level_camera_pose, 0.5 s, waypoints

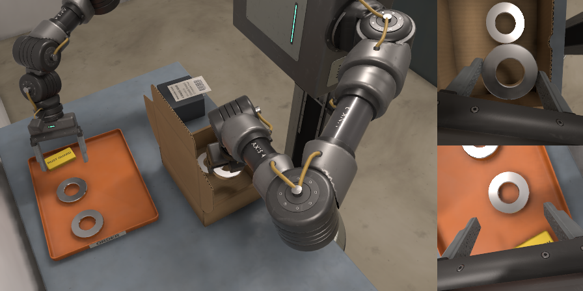R -417 871 703, 13 89 -45, -96 0 -27, 95. L 9 844 667, -10 93 34, 96 0 29, 79. Base. Camera 1805, -1 76 65, 100 2 0
R396718426513589455404500473095 L502711417490593534596500529079 B500500500

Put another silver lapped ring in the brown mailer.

R397723421 L502718417490593534596500529069
